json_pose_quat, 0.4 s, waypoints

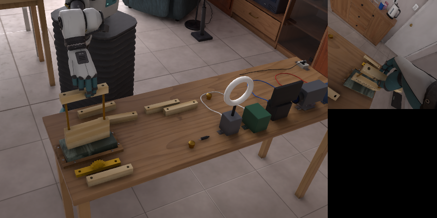R 542 -644 264, -6 1 -100, 87 -48 -5, 19, tips 13 31 125, 22 65 125, 3 66 124, -10 40 66, -21 39 60. Base. Camera 1217 -1316 968, -38 67 -63, 83 55 8
{"arm": {"position": [0.542, -0.644, 0.264], "rotation": [0.018, -0.861, -0.507, 0.022], "gripper": 0.019, "thumb": [0.013, 0.031, 0.125], "index": [0.022, 0.065, 0.125], "middle": [0.003, 0.066, 0.124], "ring": [-0.010, 0.040, 0.066], "little": [-0.021, 0.039, 0.060]}, "base": [0.000, 0.000, 0.000]}

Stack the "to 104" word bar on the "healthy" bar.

{"arm": {"position": [0.543, -0.643, 0.194], "rotation": [0.020, -0.861, -0.507, 0.019], "gripper": 0.004, "thumb": [0.013, 0.046, 0.121], "index": [0.021, 0.059, 0.123], "middle": [0.004, 0.059, 0.121], "ring": [-0.011, 0.040, 0.066]}}
